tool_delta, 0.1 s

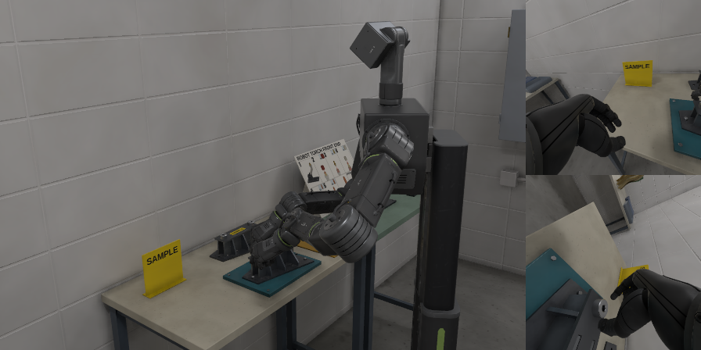R -37 756 1619, -27 89 37, -82 -2 -57, 22, tips 12 15 105, 12 63 106, 6 37 56, -9 34 50, -19 34 45. L -14 680 1367, -1 89 45, 100 -1 5, 14, tips 13 -26 104, 20 -52 105, 5 -52 105, -9 -33 56, -18 -33 50. Base. Camera 870, -1 29 96, 100 3 0

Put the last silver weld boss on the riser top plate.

R494492462500500500514t501489500i501512500m500500505r500499502l501498502 L500500500500500500501t500500500i500499500m500500500r500500500l500500500 B500500500
